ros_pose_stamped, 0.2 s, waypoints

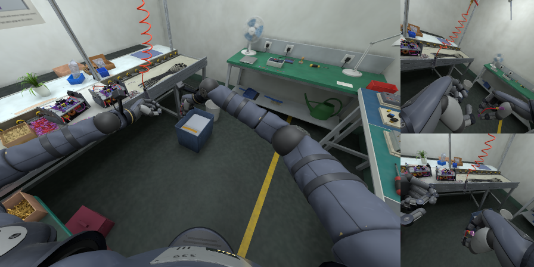R 622 148 312, -21 37 -90, 91 42 -4, 0, tips 14 39 124, 17 55 125, 7 45 63, -10 43 56, -22 42 51. L 586 228 370, 43 -79 -44, -88 -48 0, 8, tips 18 -30 107, 18 -63 108, 6 -44 74, -9 -40 66, -21 -39 60. Base. Head 6 49. Camera 129 8 744, 66 6 -75, 10 -100 0
right_pose: {position: {x: 0.6218, y: 0.1477, z: 0.3118}, orientation: {x: -0.530, y: -0.819, z: -0.099, w: 0.194}}
right_gripper: {position: 0.0000}
right_thumb: {thumb_x: 0.0145, thumb_y: 0.0388, thumb_z: 0.1240}
right_index: {index_x: 0.0167, index_y: 0.0548, index_z: 0.1248}
right_middle: {middle_x: 0.0066, middle_y: 0.0452, middle_z: 0.0628}
right_ring: {ring_x: -0.0100, ring_y: 0.0430, ring_z: 0.0558}
right_little: {little_x: -0.0218, little_y: 0.0417, little_z: 0.0511}
left_pose: {position: {x: 0.5857, y: 0.2279, z: 0.3703}, orientation: {x: 0.729, y: -0.432, z: 0.456, w: 0.270}}
left_gripper: {position: 0.0085}
left_thumb: {thumb_x: 0.0176, thumb_y: -0.0300, thumb_z: 0.1068}
left_index: {index_x: 0.0179, index_y: -0.0632, index_z: 0.1083}
left_middle: {middle_x: 0.0059, middle_y: -0.0436, middle_z: 0.0737}
left_ring: {ring_x: -0.0095, ring_y: -0.0405, ring_z: 0.0655}
left_little: {little_x: -0.0215, little_y: -0.0394, little_z: 0.0596}
base: {forward: 0.0000, left: 0.0000, turn_left: 0.000}
head: {pan: 0.099, tilt: 0.849}

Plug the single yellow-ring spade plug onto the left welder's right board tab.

right_pose: {position: {x: 0.6212, y: 0.1475, z: 0.3123}, orientation: {x: -0.530, y: -0.819, z: -0.100, w: 0.194}}
right_thumb: {thumb_x: 0.0156, thumb_y: 0.0489, thumb_z: 0.1208}
right_index: {index_x: 0.0182, index_y: 0.0461, index_z: 0.1214}
right_middle: {middle_x: 0.0066, middle_y: 0.0452, middle_z: 0.0627}
right_ring: {ring_x: -0.0101, ring_y: 0.0433, ring_z: 0.0556}
right_little: {little_x: -0.0212, little_y: 0.0408, little_z: 0.0518}
left_pose: {position: {x: 0.5851, y: 0.2277, z: 0.3707}, orientation: {x: 0.729, y: -0.432, z: 0.457, w: 0.270}}
left_gripper: {position: 0.0091}
left_thumb: {thumb_x: 0.0176, thumb_y: -0.0299, thumb_z: 0.1068}
left_index: {index_x: 0.0179, index_y: -0.0631, index_z: 0.1082}
left_middle: {middle_x: 0.0058, middle_y: -0.0437, middle_z: 0.0739}
left_ring: {ring_x: -0.0095, ring_y: -0.0399, ring_z: 0.0653}
left_little: {little_x: -0.0214, little_y: -0.0394, little_z: 0.0597}
base: {forward: 0.0091, left: 0.0001, turn_left: 0.014}
